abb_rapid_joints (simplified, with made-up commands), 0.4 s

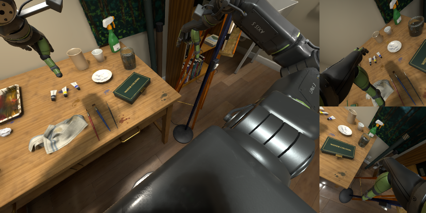R joints 0 86 26 112 -97 81 -159, 414 -440 258, 0 0 -100, 100 0 0, 71, tips 15 -12 123, 15 105 124, 6 43 76, -10 40 69, -22 38 62. L joints 101 17 -79 82 65 -90 63, 572 20 291, 0 0 -100, -100 0 0, 96, tips 15 36 106, 21 -130 107, 4 -131 108, -13 -131 104, -31 -125 83. Torso joints 363. Camera 81 -46 542, 47 -35 -81, -60 -80 0
T_ROB_R: MoveAbsJ [-0.2,85.6,26.3,112.4,-97.5,81.2,-159.3], v10, fine, tool0;
T_ROB_R: g_MoveTo 71.0;
T_ROB_R: Set_thumb [15.2,-11.9,123.1];
T_ROB_R: Set_index [15.5,104.8,124.0];
T_ROB_R: Set_middle [5.9,43.4,75.7];
T_ROB_R: Set_ring [-9.7,39.6,69.4];
T_ROB_R: Set_little [-21.6,38.1,62.1];
T_ROB_L: MoveAbsJ [101.5,16.5,-79.0,82.3,65.4,-89.8,63.5], v10, fine, tool0;
T_ROB_L: g_MoveTo 96.0;
T_ROB_L: Set_thumb [14.8,36.2,106.3];
T_ROB_L: Set_index [21.1,-129.6,107.1];
T_ROB_L: Set_middle [3.9,-130.5,108.2];
T_ROB_L: Set_ring [-12.7,-130.9,104.4];
T_ROB_L: Set_little [-30.7,-125.0,83.4];
Set_torso [363.2];

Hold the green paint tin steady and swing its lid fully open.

T_ROB_R: MoveAbsJ [-1.2,83.0,24.1,116.2,-100.8,75.3,-158.4], v80, fine, tool0;
T_ROB_R: g_MoveTo 40.9;
T_ROB_R: Set_thumb [15.3,8.8,117.2];
T_ROB_R: Set_index [15.5,81.4,113.0];
T_ROB_R: Set_middle [5.8,42.9,75.1];
T_ROB_R: Set_ring [-9.8,39.7,66.2];
T_ROB_R: Set_little [-21.4,38.8,60.0];
T_ROB_L: MoveAbsJ [97.1,19.9,-78.1,89.9,61.1,-85.7,73.2], v80, fine, tool0;
T_ROB_L: Set_thumb [14.7,36.2,106.2];
T_ROB_L: Set_index [21.0,-129.8,106.6];
T_ROB_L: Set_middle [3.9,-130.3,107.6];
T_ROB_L: Set_ring [-12.6,-131.0,104.3];
T_ROB_L: Set_little [-31.0,-124.7,83.6];
